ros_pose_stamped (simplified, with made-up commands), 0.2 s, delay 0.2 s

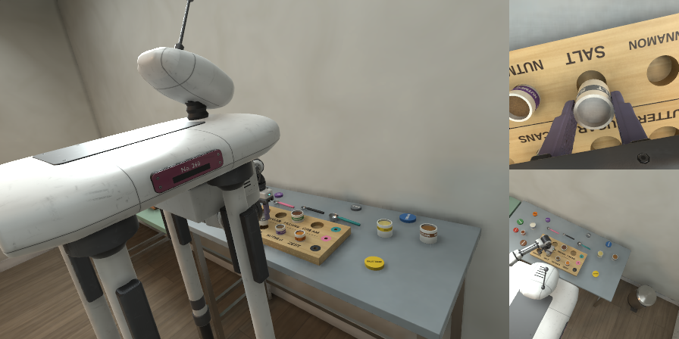R 517 191 84, -1 -1 -100, 0 100 -1, 39. Base. Camera -254 -603 649, 66 68 -31, 67 -72 -16
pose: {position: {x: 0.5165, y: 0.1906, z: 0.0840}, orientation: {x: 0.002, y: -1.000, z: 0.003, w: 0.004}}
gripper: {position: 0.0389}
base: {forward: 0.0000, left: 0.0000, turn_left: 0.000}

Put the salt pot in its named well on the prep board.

pose: {position: {x: 0.5151, y: 0.1903, z: 0.0816}, orientation: {x: 0.002, y: -1.000, z: 0.002, w: 0.003}}
gripper: {position: 0.0280}
